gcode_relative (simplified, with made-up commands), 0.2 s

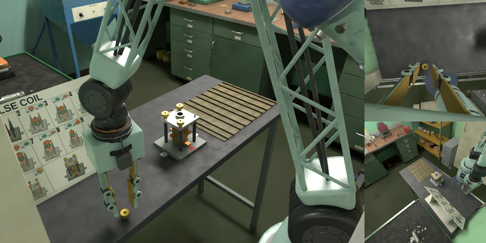R 490 113 52, 0 0 -100, -41 -91 0, 42. Base. Camera 57 509 693, 44 -71 -55, -85 -53 0

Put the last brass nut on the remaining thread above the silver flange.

G91 G1 X0.0 Y0.0 Z0.0 A0.0 B0.0 C6.6 S41.9
